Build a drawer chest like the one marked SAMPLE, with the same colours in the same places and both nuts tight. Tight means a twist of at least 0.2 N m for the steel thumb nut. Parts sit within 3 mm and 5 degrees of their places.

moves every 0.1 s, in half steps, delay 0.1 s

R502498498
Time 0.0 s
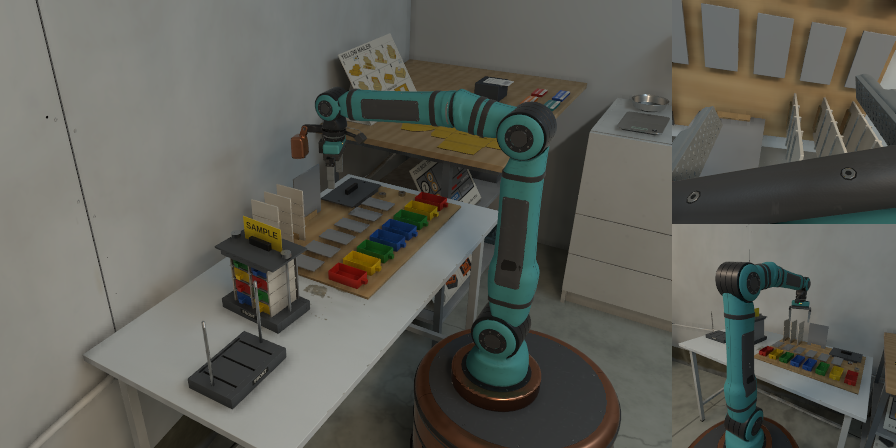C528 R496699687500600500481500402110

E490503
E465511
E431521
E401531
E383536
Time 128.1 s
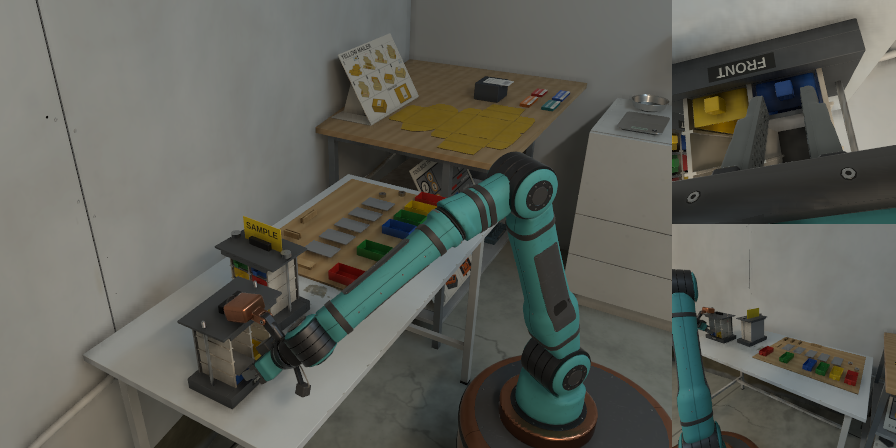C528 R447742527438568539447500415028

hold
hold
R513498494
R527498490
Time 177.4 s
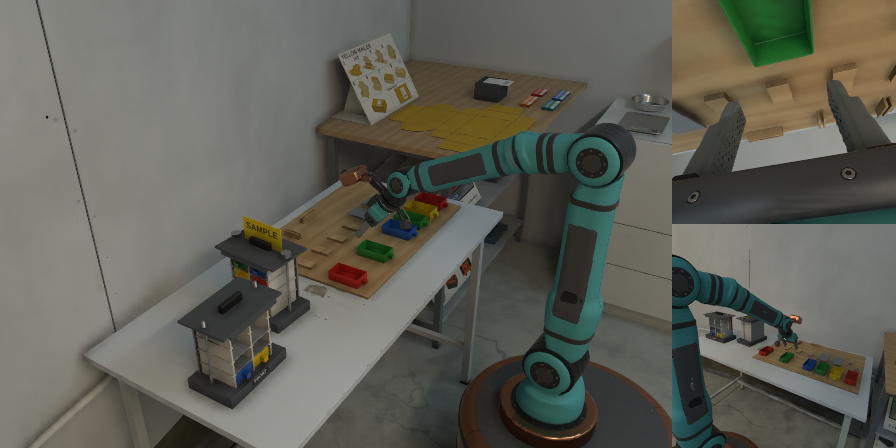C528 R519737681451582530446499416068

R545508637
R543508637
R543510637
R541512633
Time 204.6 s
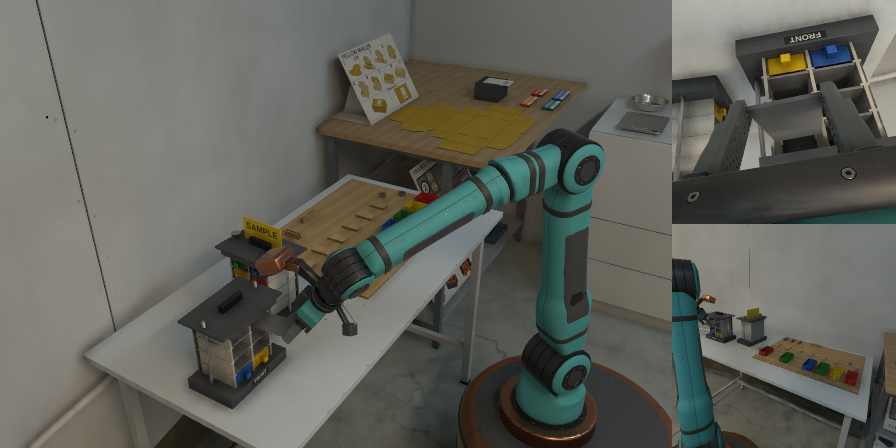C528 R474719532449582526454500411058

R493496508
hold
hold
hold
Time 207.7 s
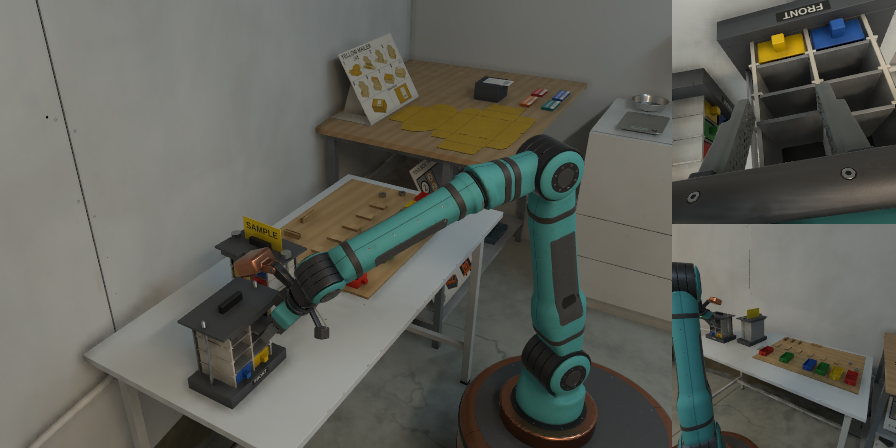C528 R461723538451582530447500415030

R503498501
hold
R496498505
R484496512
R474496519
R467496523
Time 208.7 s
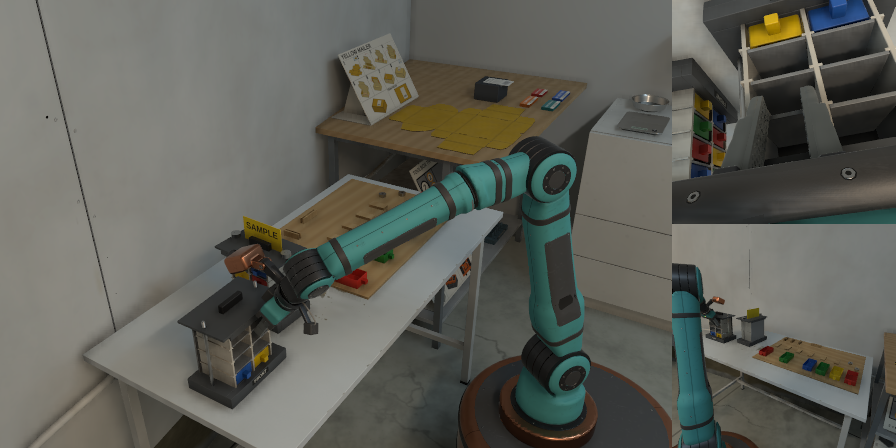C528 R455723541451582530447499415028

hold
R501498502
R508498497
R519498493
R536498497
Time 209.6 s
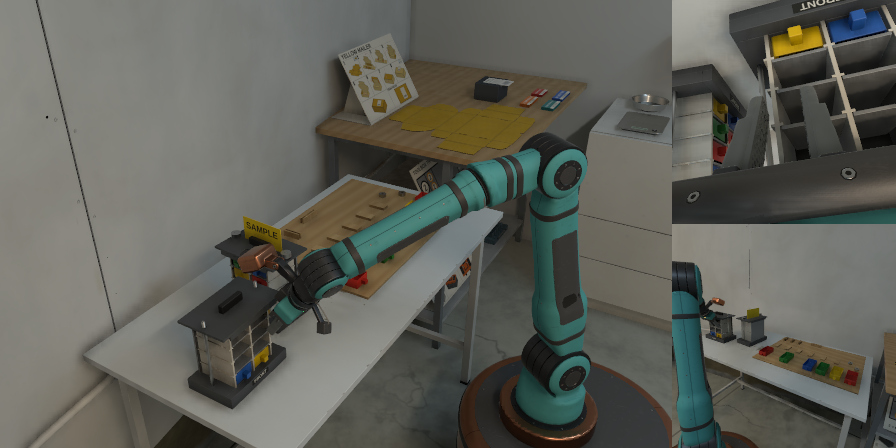C528 R465725546450581530447499415028

R581516607502500503500
R580516613
R578516614504502502500
R578514614
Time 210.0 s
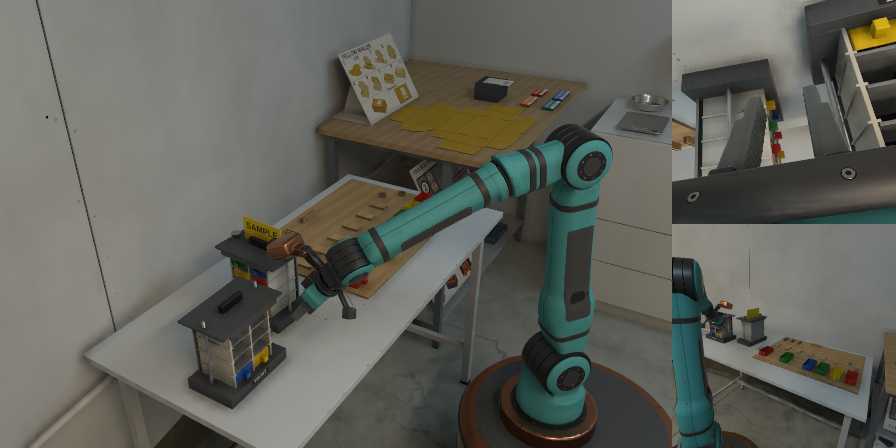C528 R478728565449580531447499415032

R580514613
R580514613501500502500
R581514614502502503500
R580516613
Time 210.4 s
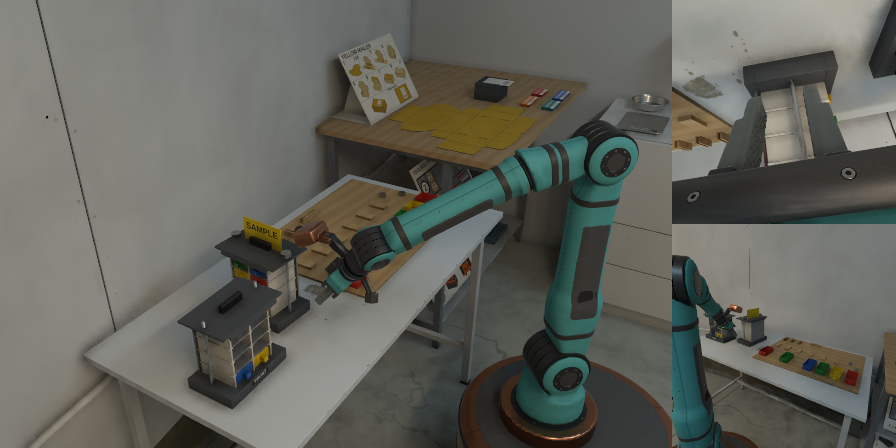C528 R491731584448579532447499415032

R578518614504502502500
R579518613
R579520613504500502500
R578520612502502503500
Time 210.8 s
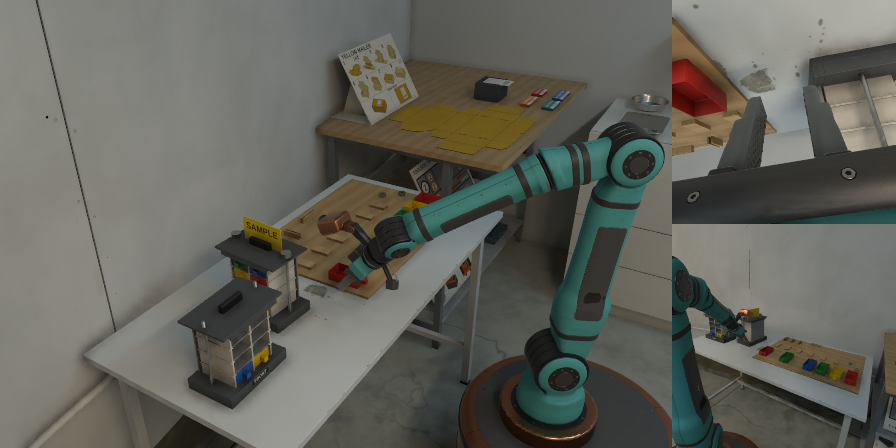C528 R505734604447578533447500415032

R575524611502502503500
R567526602
R555528586503502501500
R535530563
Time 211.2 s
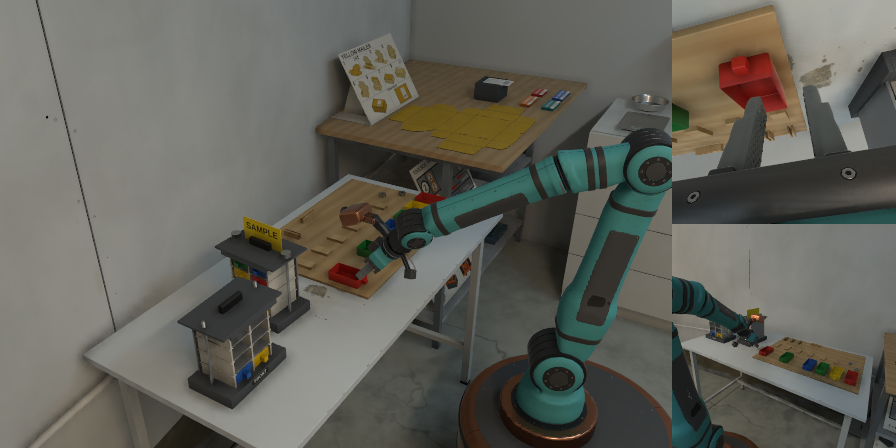C528 R516739622446577534446499416032

R516534537503500501500
R504530517
hold
hold
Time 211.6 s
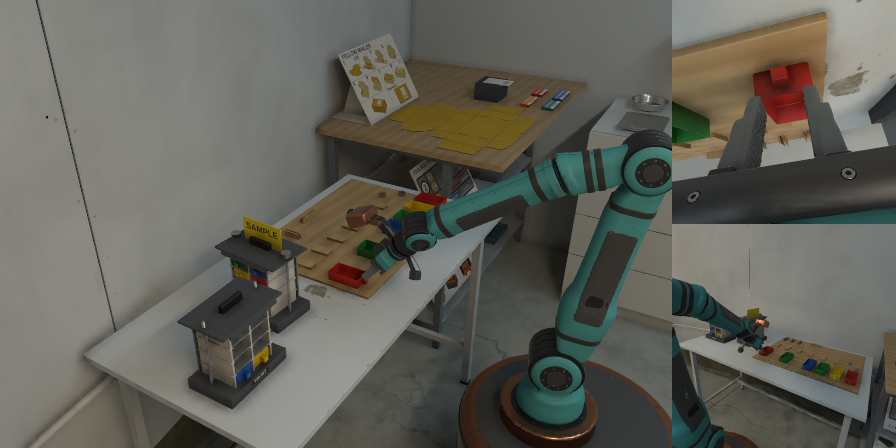C528 R518744627446577534446500416032

hold
hold
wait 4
R497514502
R492528505
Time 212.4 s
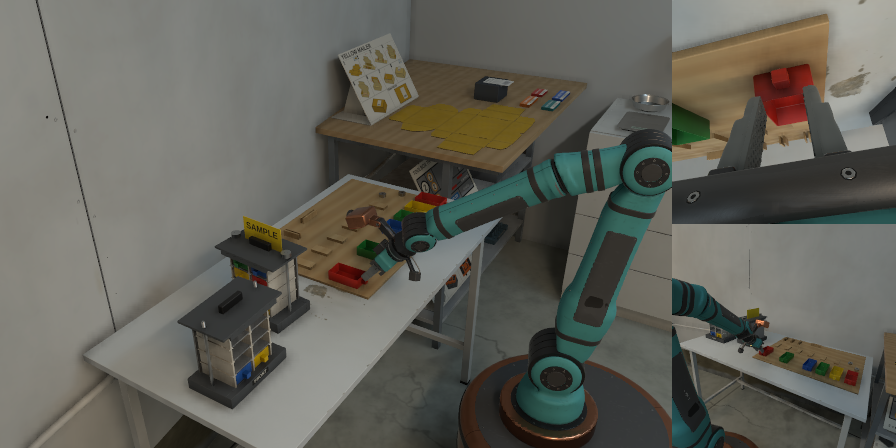C528 R518744627446577535446500416032

R488540508
R489540509
R494528506
hold
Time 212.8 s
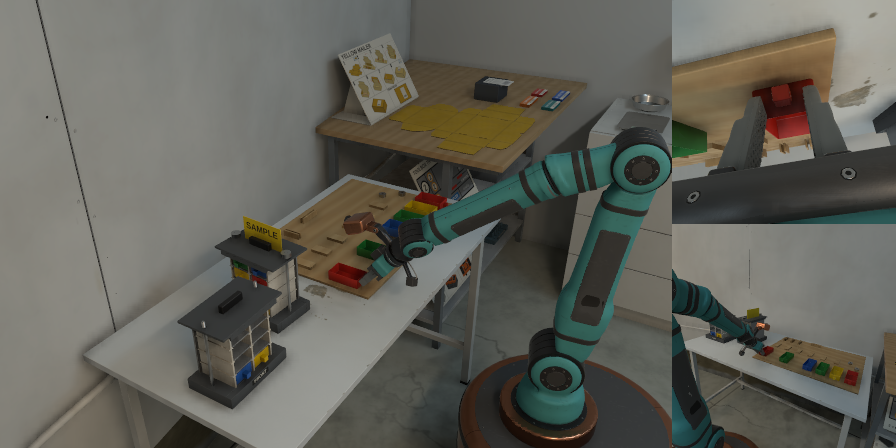C528 R516751628446577535446500416032

hold
hold
R502498499500500500468
hold
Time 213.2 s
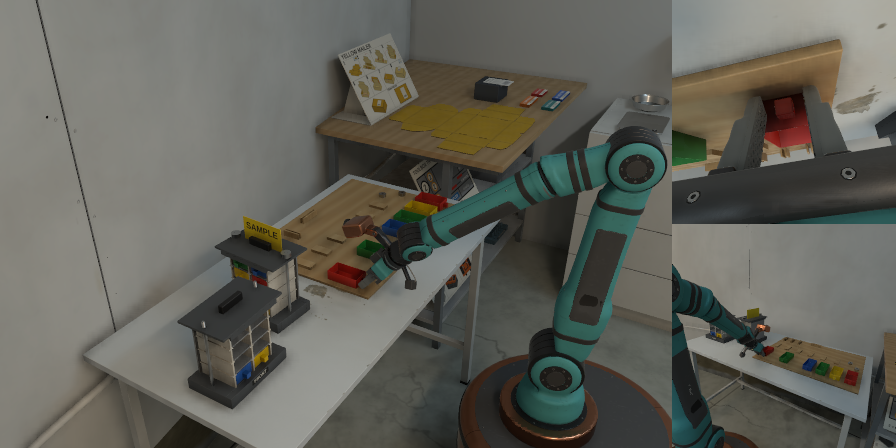C528 R516752628446577535446500416028

hold
hold
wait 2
R501484497
R500474488
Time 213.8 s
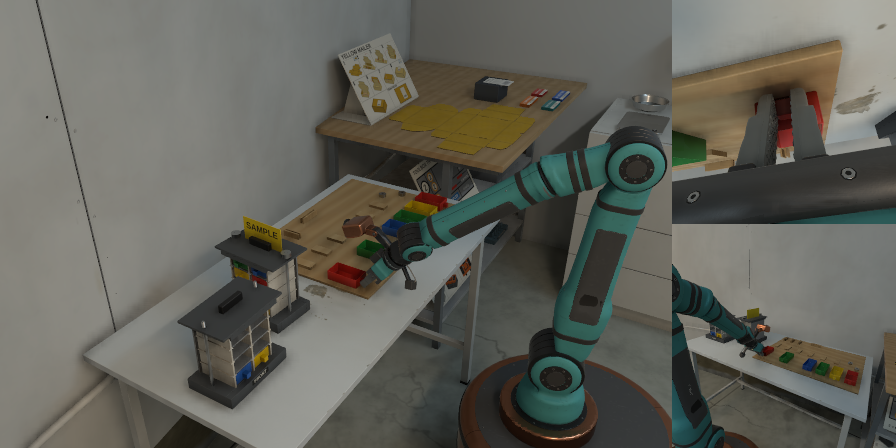C528 R516752628446577535446500416013

R496468464501500502500
R492472436502500503500
R485480403503500505500
R482488379502500506500
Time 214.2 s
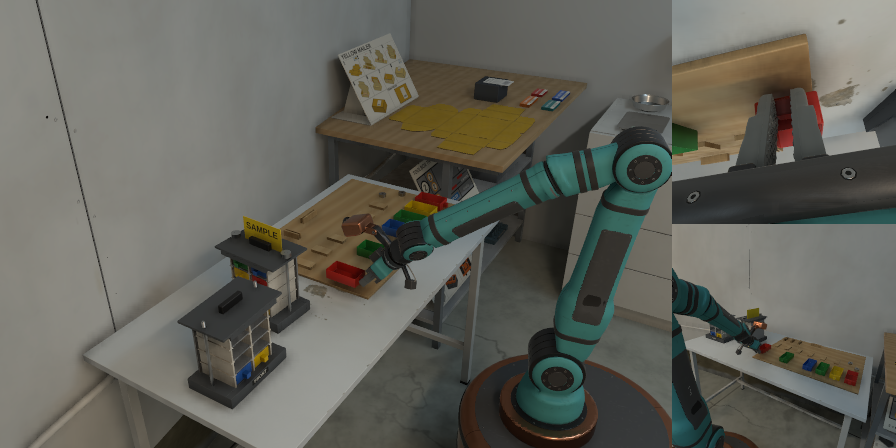C528 R514747619445576536446501416013

R479492364502500506500
R477494358502500506500
R476496356502498506500
R474498357502498506500
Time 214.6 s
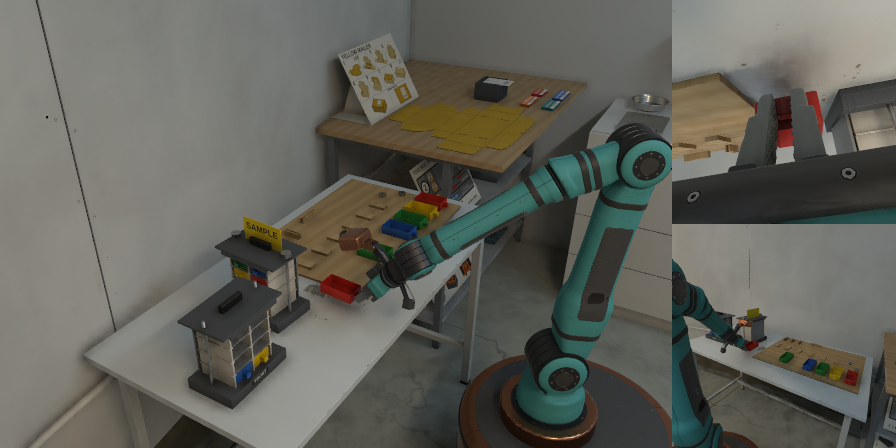C528 R510746595443573538446500416013

R472498358503498505500
R469498360503498505500
R457494363503498505500
R448494367502498506500
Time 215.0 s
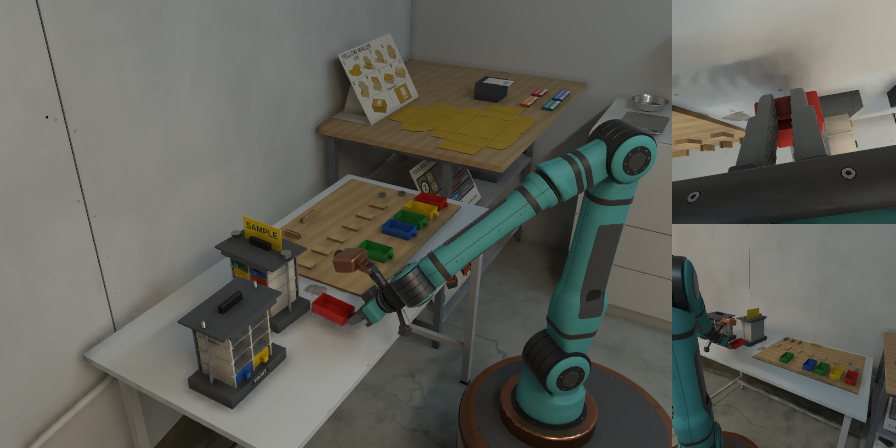C528 R505746572440570539446501416013

R439490371502500506500
R436490373502500506500
R434490374503498505500
R435490373503498505500
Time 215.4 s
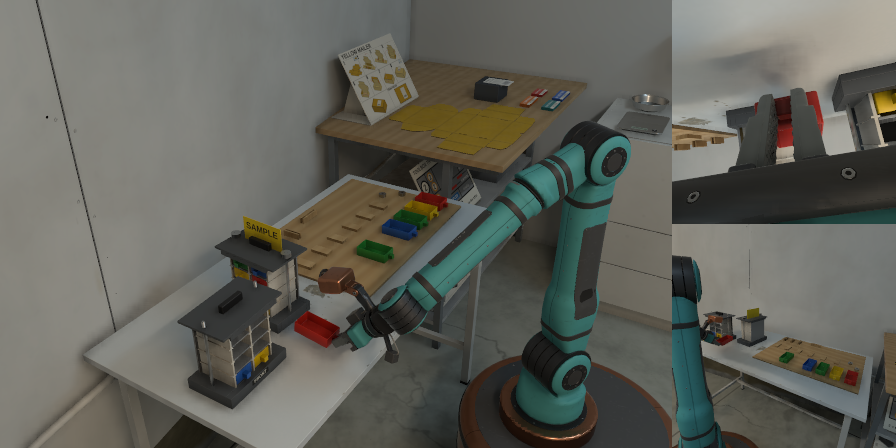C528 R494744549438567540446500416013

R437492372503498505500
R438492371503500508500
R437492374
R436492380502500506500
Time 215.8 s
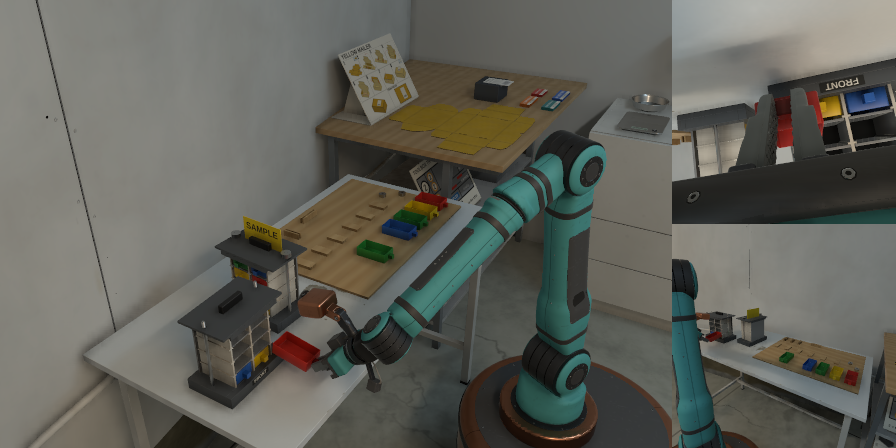C528 R483743527435564541446500416013

R436492399502498506500
R438492426503498505500
R446494463
R457494492
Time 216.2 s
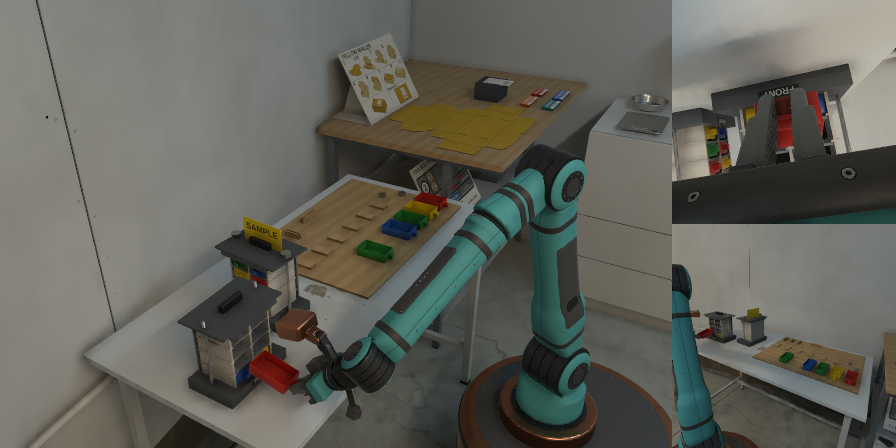C528 R472743513434562542447501415013

R474496507
hold
hold
hold
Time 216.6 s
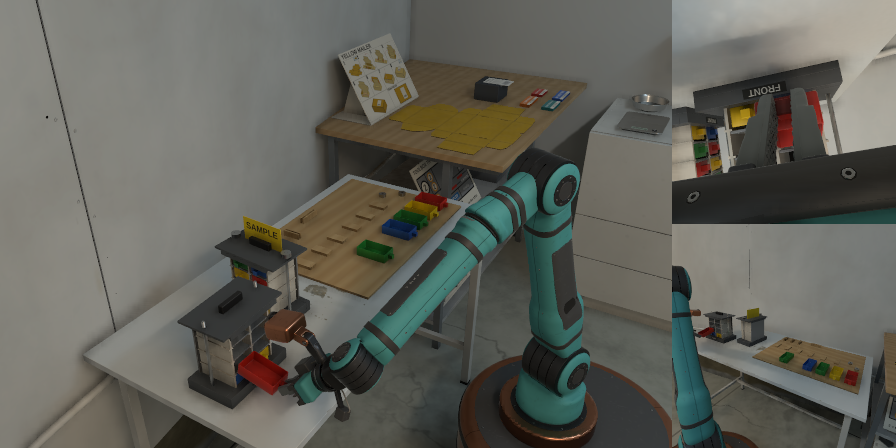C528 R468743513433562542447500415013

hold
hold
hold
R504496502
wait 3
R494496506499500503500
R490496511
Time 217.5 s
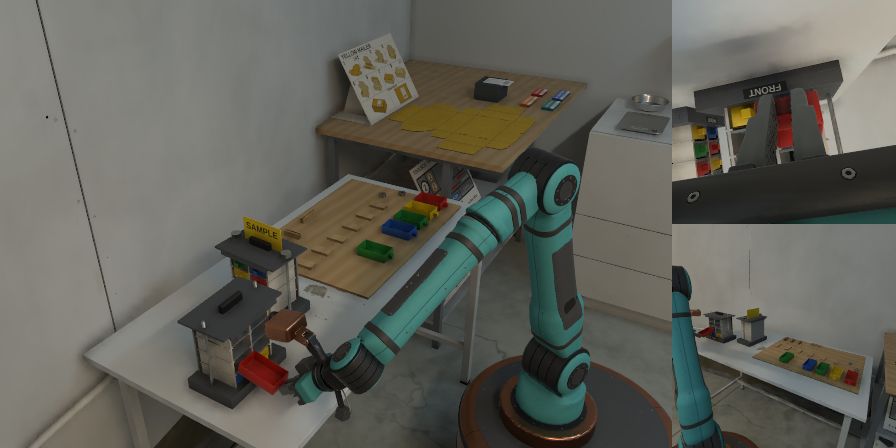C528 R468742514433562542447500415013

R490500511
R494502509500500500500
R494496506497500495500
R493486507494500490500
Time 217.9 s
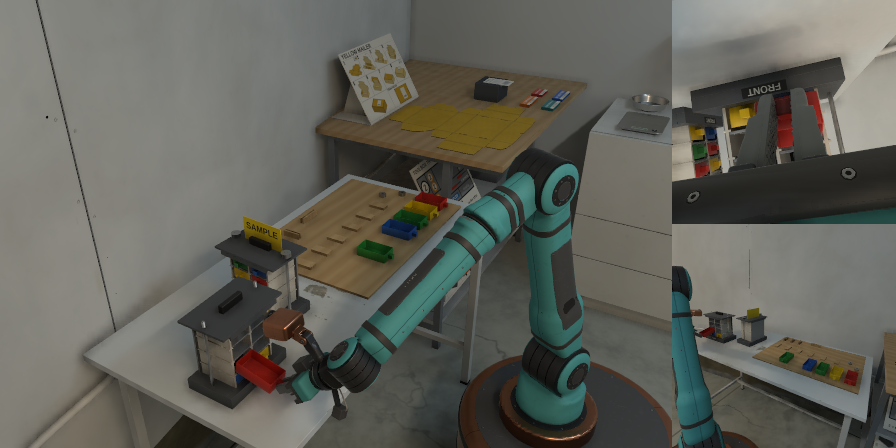C528 R466743515433562542447500415013

R494486506
R496490505
R499496503499500498500
hold
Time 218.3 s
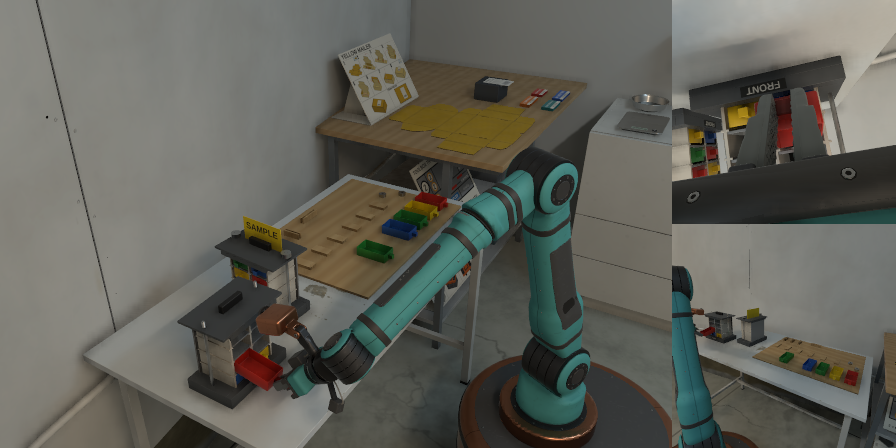C528 R465741516436565540447500415013

hold
R498488504495500492500
R493478507488500484500
R481472514484500479500
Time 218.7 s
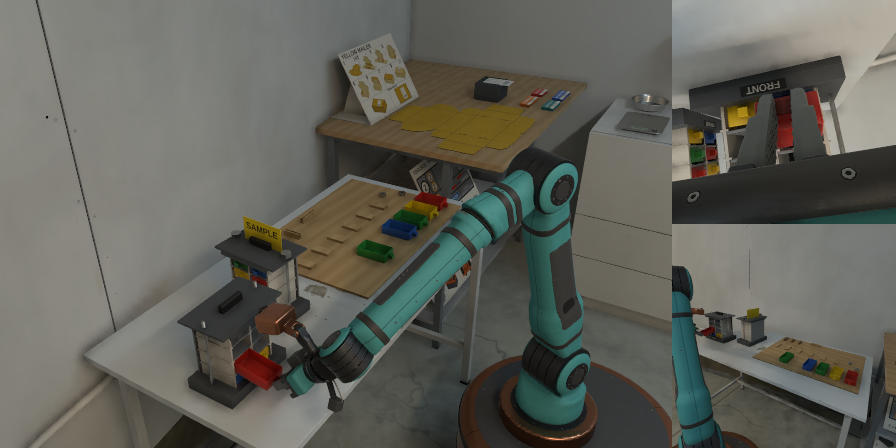C528 R465740516439569538447500415013

R472474520486500481500
R457480529491500486500
R445488537
R437494542500500500500
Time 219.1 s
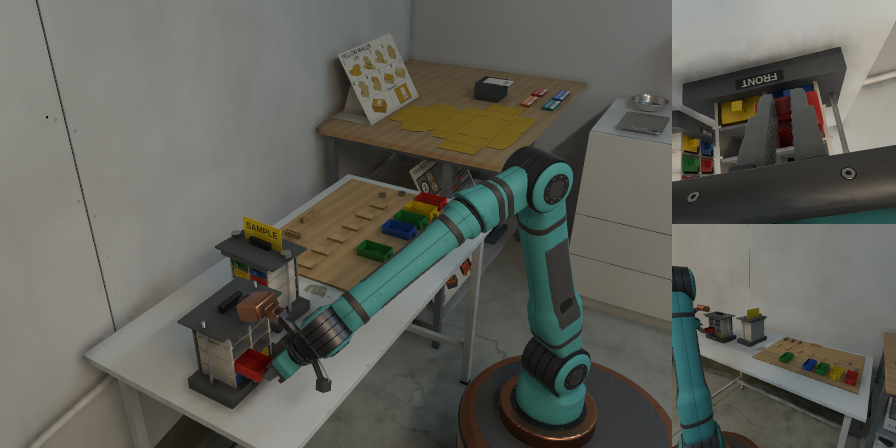C528 R458737520446577534447500415013

R437498542
R449496535
R461496529
R474496519
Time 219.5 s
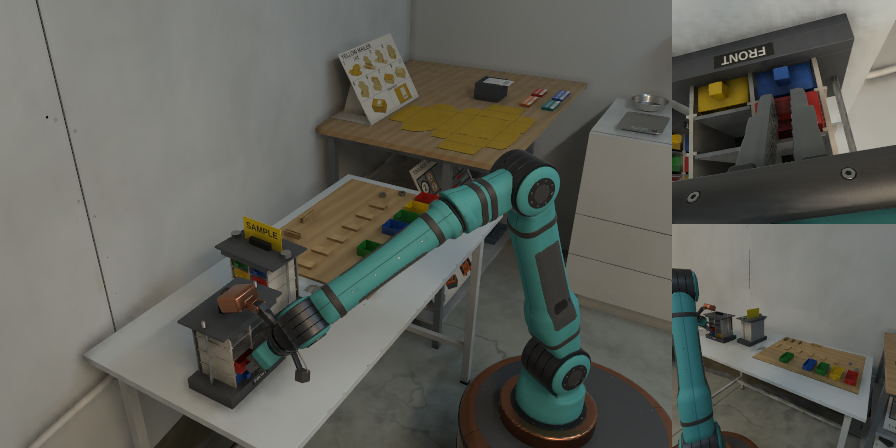C528 R448737526446577534447500415013

R484496512
R493496507
R498496504500500500517
hold
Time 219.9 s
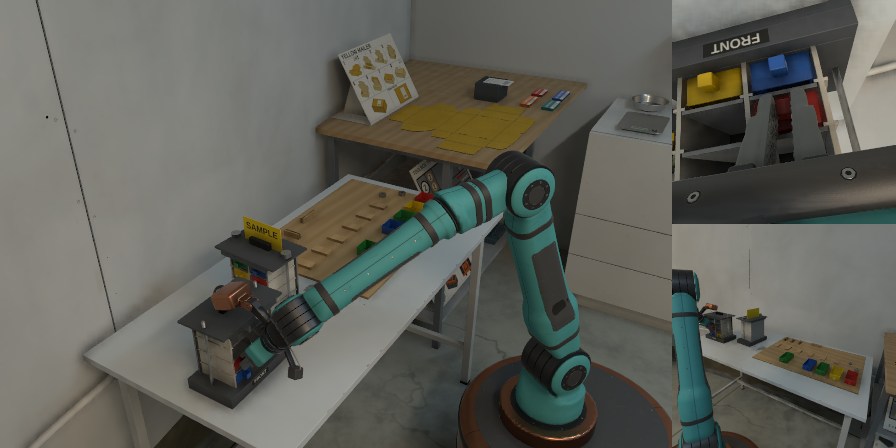C528 R446737528445576534447500415025

hold
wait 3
R516494495
R531492493
R554490504
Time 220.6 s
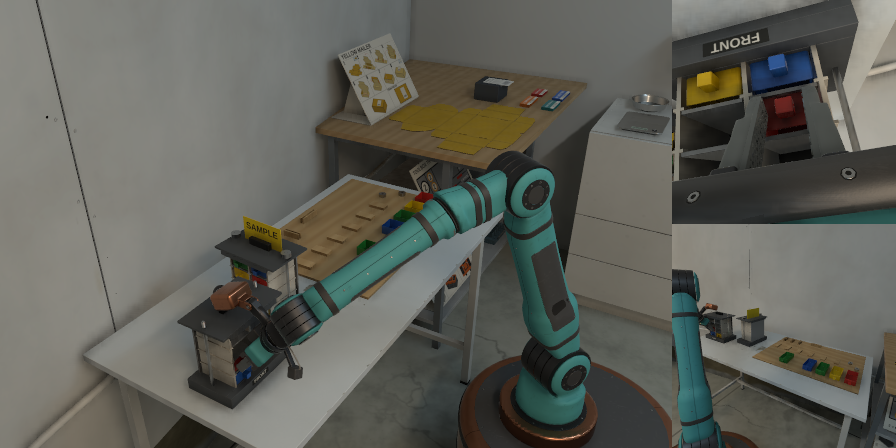C528 R447737527445577534447500415030

R571492526
R586496557
R593498584500500500503
R595502603
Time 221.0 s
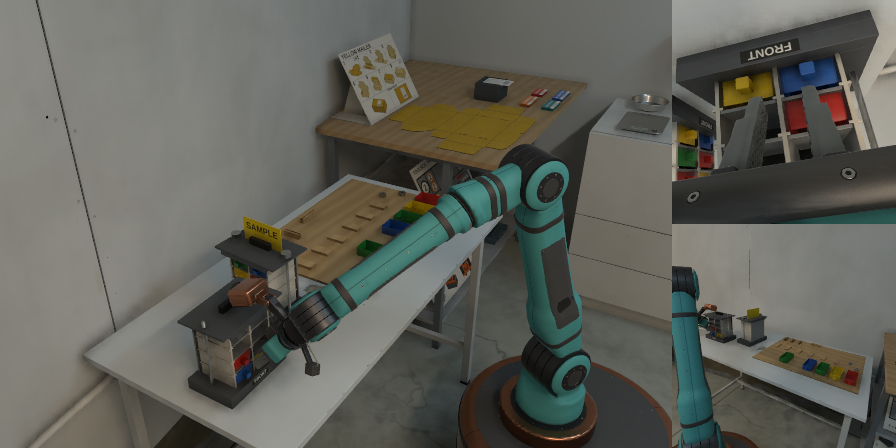C528 R459736532445576534447500415030

R592502612
R590504614
R586506616
R585506617
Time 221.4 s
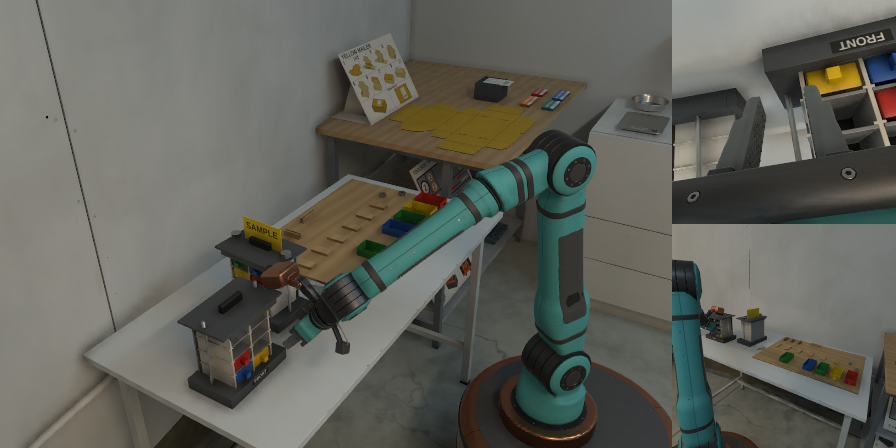C528 R474737551445576534447500415033

R580506620
R578504621
R577502624
R577500624
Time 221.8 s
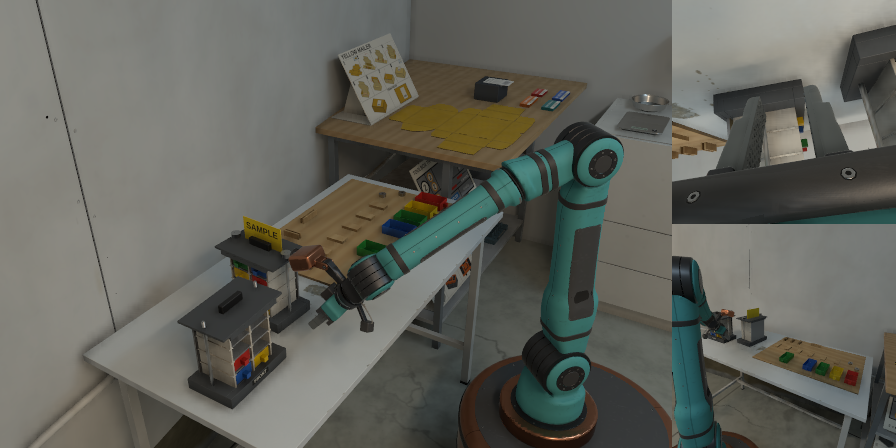C528 R487739572445577534447500415033

R577498624
R576498622
R576496622
R576496622
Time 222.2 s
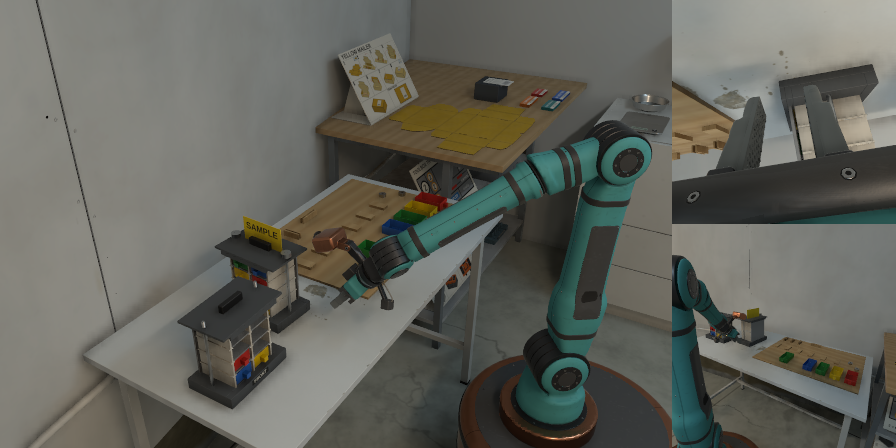C528 R500739593445577533447499415033

R576496622
R576498622
R576496622
R576498622
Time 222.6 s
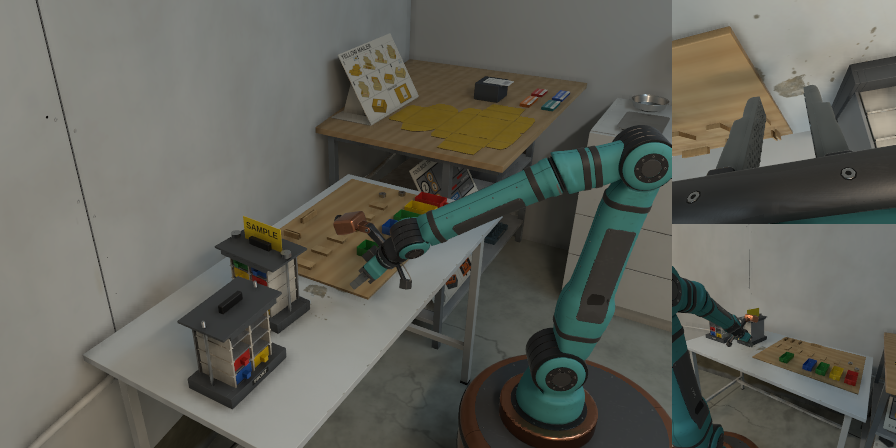C528 R513739614445577533447499415033

R576496622
R576498622502502499500
R576500622
R574502623
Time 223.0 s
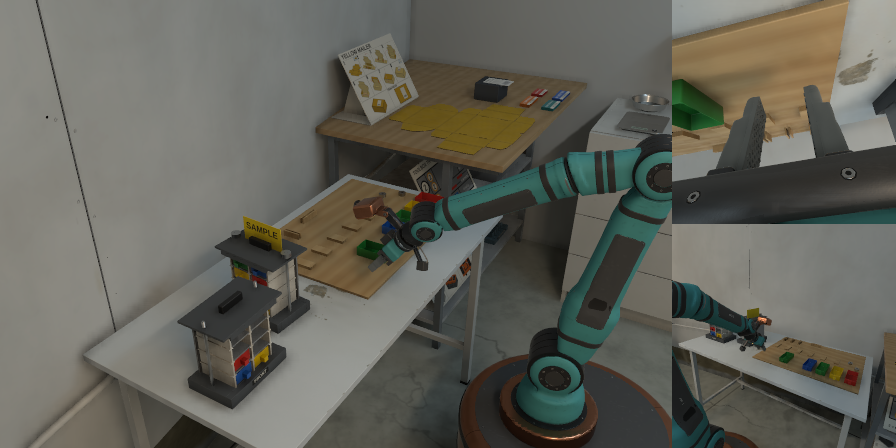C528 R526739635445577533447499415033

R571504621
R561508606
R547514586
R528522556
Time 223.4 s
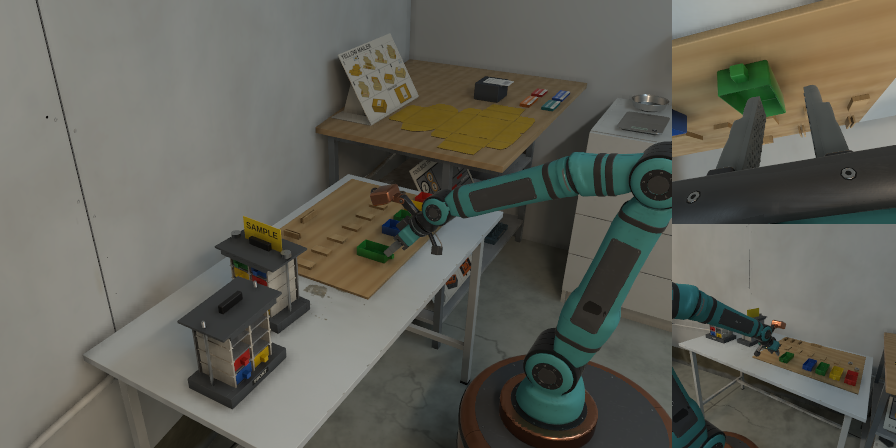C528 R537740654445577534447499415033

R510528531
R500522512
hold
hold
